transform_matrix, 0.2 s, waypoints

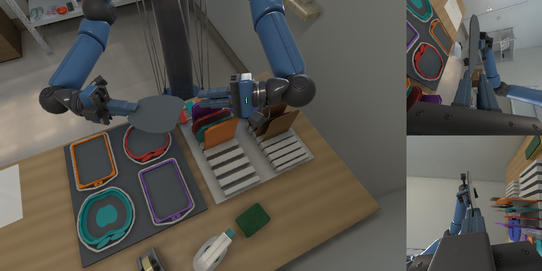R 529 -223 284, 45 89 4, 23 -7 -97, 2. L 563 -42 304, -36 -90 -23, -44 -6 90, 16. Base. Camera 901 -142 741, -47 14 -87, 29 96 0
right matrix: 0.864 0.233 0.446 0.529 -0.443 -0.070 0.894 -0.223 0.239 -0.970 0.043 0.284; gripper: 0.002
left matrix: 0.824 -0.435 -0.362 0.563 -0.426 -0.057 -0.903 -0.042 0.372 0.899 -0.233 0.304; gripper: 0.016
base: 0.000 0.000 0.000

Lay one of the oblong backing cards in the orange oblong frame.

right matrix: 0.803 0.035 0.595 0.561 -0.584 -0.153 0.797 -0.259 0.119 -0.988 -0.102 0.251; gripper: 0.000
left matrix: 0.715 -0.603 -0.355 0.566 -0.546 -0.163 -0.822 0.000 0.437 0.781 -0.446 0.280
